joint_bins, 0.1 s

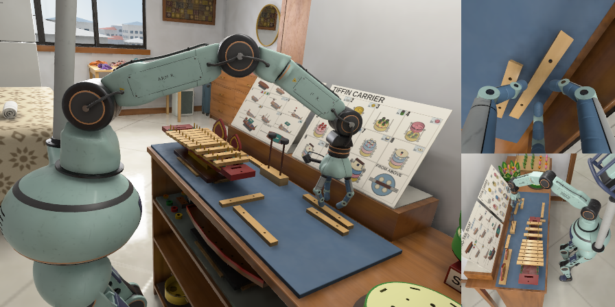R joints 24 56 59 3 57 -22, 585 -271 49, 0 0 -100, 100 -6 0, 42, tips 0 -29 147, 25 14 147, -25 15 147. Torso joints 289. Base. Camera -144 -860 501, 49 80 -34, 86 -50 7

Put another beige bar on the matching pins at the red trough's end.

128 128 128 128 128 128 75 128 128 128 128 128 128 128 128 128 128 128 128 128
